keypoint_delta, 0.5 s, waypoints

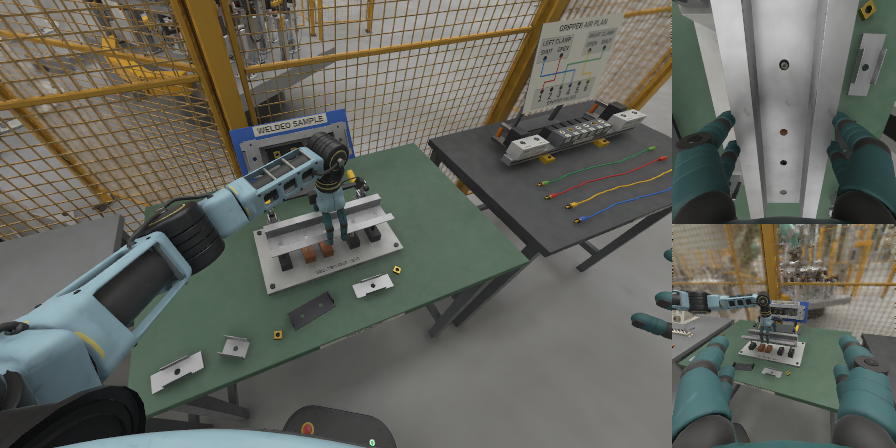R 367 256 133, -61 21 76, 78 4 62, 112, tips 19 -66 131, 19 66 131, -19 66 131, -19 -66 131. L -18 545 451, 0 100 0, 36 0 -93, 97, tips 19 56 132, 19 -57 132, -19 -57 132, -19 57 132. Base. Camera 1507, 0 78 63, 100 0 0

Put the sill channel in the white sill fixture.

R500500499500500501500499501 L500519499492500513503499485t500469502i500549497m500549497r500451497 B500500500
